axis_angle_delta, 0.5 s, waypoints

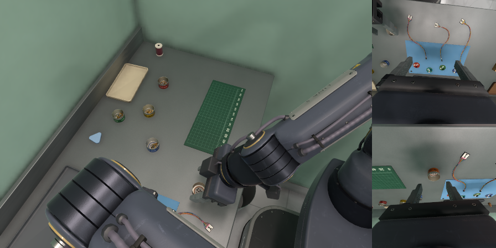R 451 17 54, 47 4 -88, -9 100 0, 62. L 507 189 153, 0 0 -100, 0 100 0, 110. Camera 402 225 622, 20 -51 -83, -93 -37 0

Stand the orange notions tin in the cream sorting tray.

right position: -0.2 0.1 -2.9; rotation: -0.01 1.00 0.04 0.4
left position: 0.0 0.0 0.0; rotation: 0.43 -0.90 -0.05 0.1
